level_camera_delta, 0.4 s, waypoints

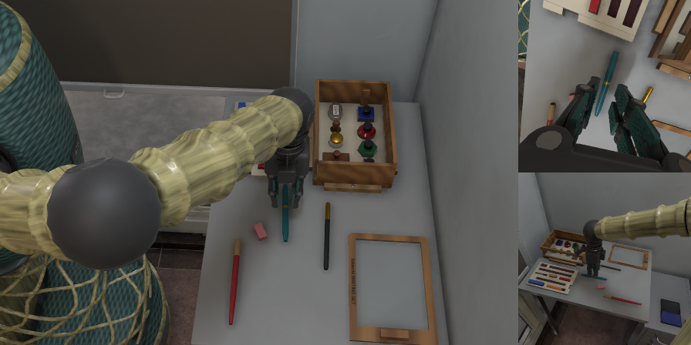R 39 1002 741, -1 100 1, 100 1 -3, 26. Camera 1074, -1 78 62, 100 1 0

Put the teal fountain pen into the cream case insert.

R501550498498499500500
